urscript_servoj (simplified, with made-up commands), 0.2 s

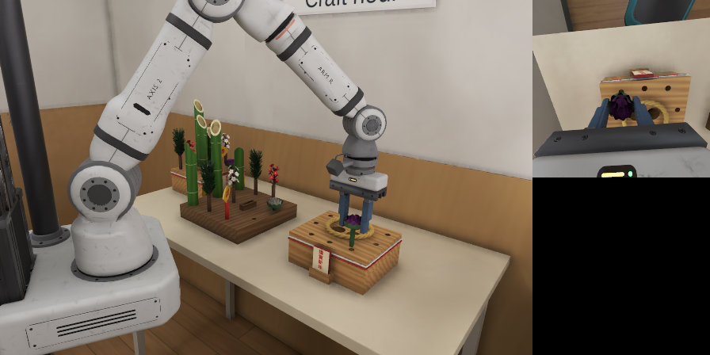R joints 13 27 108 -1 46 -38, 548 -117 149, -2 -1 -100, -43 90 0, 41. Torso joints 433. Base. Camera 69 -748 507, 37 87 -31, 92 -39 1
servoj([0.2297, 0.4671, 1.8767, -0.0157, 0.8116, -0.6605])
rq_move(161)
set_torso([0.433])
set_base([0.000, 0.000, 0.0000])

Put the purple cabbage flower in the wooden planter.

servoj([0.2279, 0.4837, 1.8838, -0.0188, 0.7884, -0.6570])
rq_move(164)
set_base([0.000, 0.000, 0.0006])
